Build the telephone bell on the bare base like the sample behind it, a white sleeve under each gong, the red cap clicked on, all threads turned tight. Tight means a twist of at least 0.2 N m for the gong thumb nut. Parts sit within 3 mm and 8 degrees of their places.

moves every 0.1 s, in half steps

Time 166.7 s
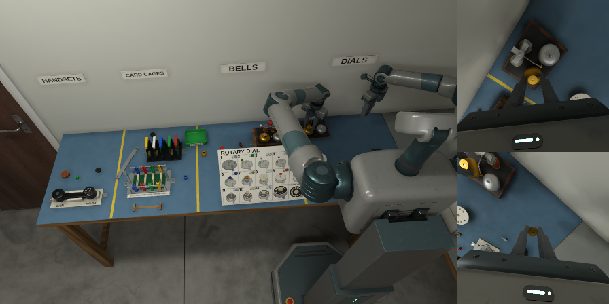C555 R674821531500600500583500555025e736732476 L604847529499600500577501436036e545747476

L497498497500456500500
L499498496500412500500
L499498496502378499500e507500502
L500498497502368499500
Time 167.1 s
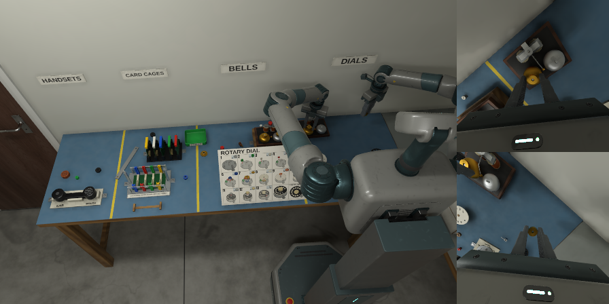C555 R674821531500600500583500555025e736732476 L604847529499600500595501469036e545747476

L499498498502364499500
L499496498502362499500
L499498498500362500500
L497498497500362500500
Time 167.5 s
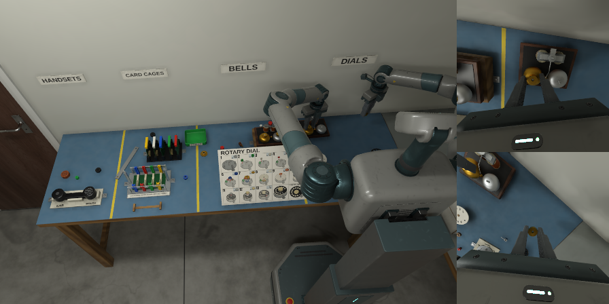C555 R674821531500600500583500555025e736732476 L604847529499600500589500545036e545747476

L499498496500362500500
L499498496502362499500
L499498496502362499500
L497498497502362499500e507502502
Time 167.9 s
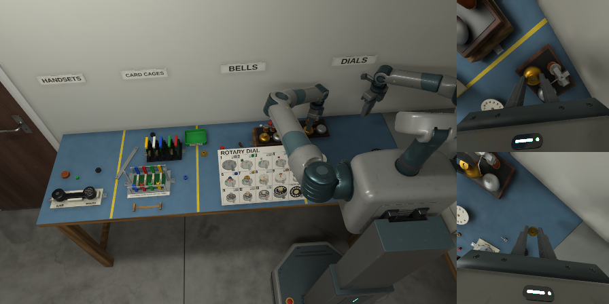C555 R674821531500600500583500555025e736732476 L604847529500600500531500595036e545747476

L499498498502362499500
L499498498500362500500
L500498497500362500500
L500498497500362500500
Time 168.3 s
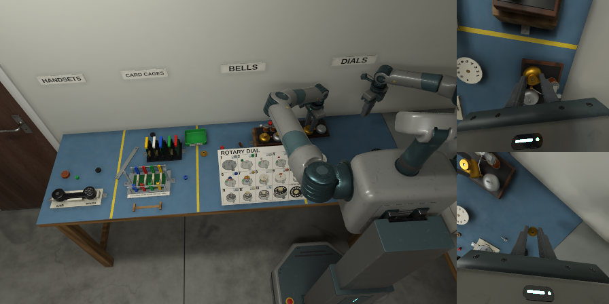C555 R674821531500600500583500555025e736732476 L604847529500600500455500589036e546747476

L497498497503362500500
L497498497503364500500
L497498497502364499500
L497496497502362499500e507502502
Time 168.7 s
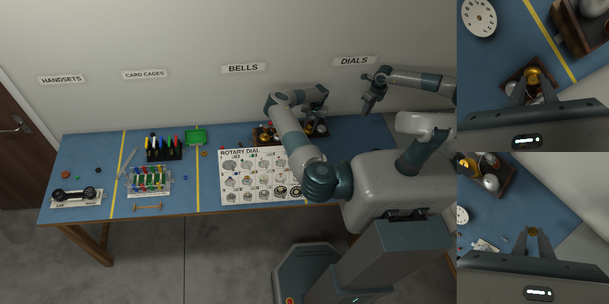C555 R674821531500600500583500555025e736732476 L604847529500600500405499531036e545748476

L499498498500362500500
L499496498500362500500
L500498497500362500500
L499498496502370499500
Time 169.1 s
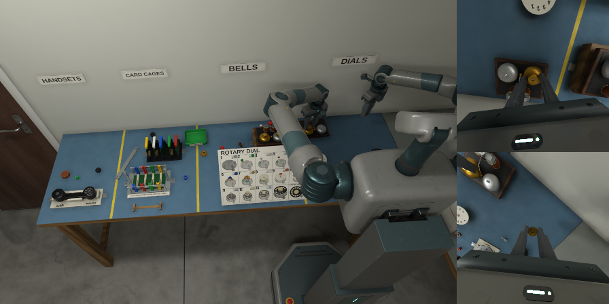C555 R674821531500600500583500555025e736732476 L604847529500600500411500454036e545748476

L497498497502406499500
L497498497500448500500
hold
hold
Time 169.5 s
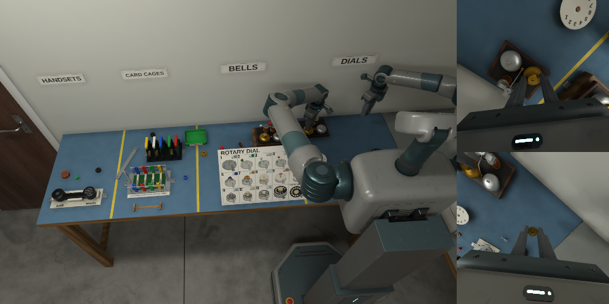C555 R674821531500600500583500555025e736732476 L604847529500600500437500422036e545748476

hold
L499498498500500500464
hold
hold
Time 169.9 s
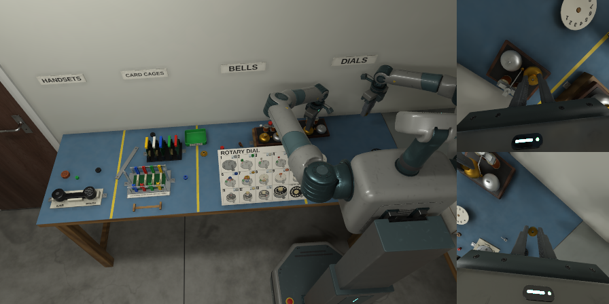C555 R674821531500600500583500555025e736732476 L604847529500600500437499422025e545748476

hold
hold
hold
L499498498502544499500
L499498498500588500500
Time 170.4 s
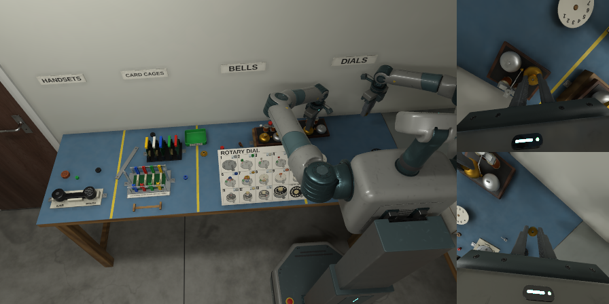C555 R674821531500600500583500555025e736732476 L604847529500600500429500430025e545748476

L499498498500622500500
L499498498500632500500
L499498498500636500500
L499498498500638500500e506496501
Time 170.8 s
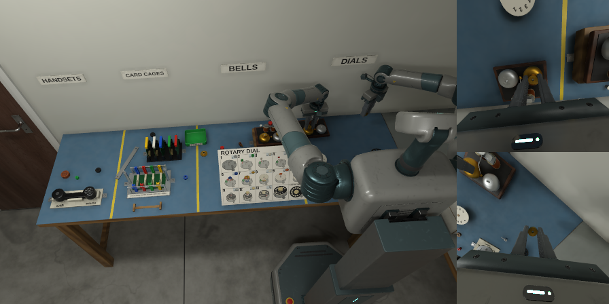C555 R674821531500600500583500555025e736732476 L604847529499600500401499487025e545748476

L499498498500638500500
L499498498500638500500
L499498498500638500500
L499498498500638500500
